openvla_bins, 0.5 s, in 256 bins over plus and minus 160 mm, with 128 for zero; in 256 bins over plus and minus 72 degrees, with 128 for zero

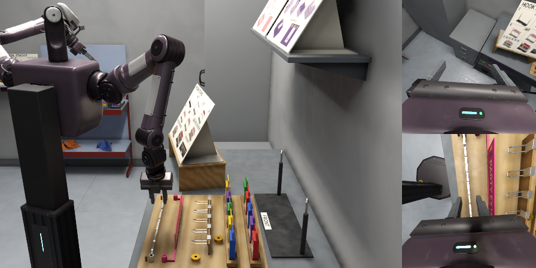R -155 244 1449, 1 81 59, 100 1 -3, 34. L -569 -392 2062, 64 58 51, 41 30 -86, 110. Base. Camera 827, 0 -94 -33

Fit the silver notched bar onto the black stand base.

128 181 141 101 129 126 78 128 128 128 128 128 128 255 128 128 128
